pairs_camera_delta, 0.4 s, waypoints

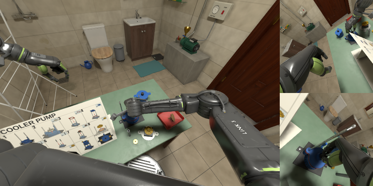R -60 117 635, 10 60 79, -41 -70 58, 9, tips 15 33 124, 24 56 125, 6 58 125, -10 43 56, -22 42 51. L -399 -77 487, 0 64 77, -82 44 -36, 17, tips 15 -24 124, 15 -70 125, 7 -43 74, -10 -41 67, -21 -39 60. Base. Head 11 50. Camera 663, 0 -64 -77

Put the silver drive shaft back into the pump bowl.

R: position x=+0 y=+8 z=+10 rotation rx=-0.1 ry=+0.1 rz=+0.0 grip=-9 thumb thumb_x=+1 thumb_y=+11 thumb_z=-3 index index_x=-1 index_y=-5 index_z=-2 middle middle_x=+0 middle_y=-6 middle_z=-3 ring ring_x=+0 ring_y=+0 ring_z=+0 little little_x=+1 little_y=-1 little_z=+1 | L: position x=+0 y=+0 z=+0 grip=-1 thumb thumb_x=+0 thumb_y=+0 thumb_z=+0 index index_x=+0 index_y=+0 index_z=+0 middle middle_x=+0 middle_y=+0 middle_z=+0 little little_x=-1 little_y=+0 little_z=+0 | base forward=+0 left=+0 turn_left=+0.0 | head pan=-0.1 tilt=+0.0
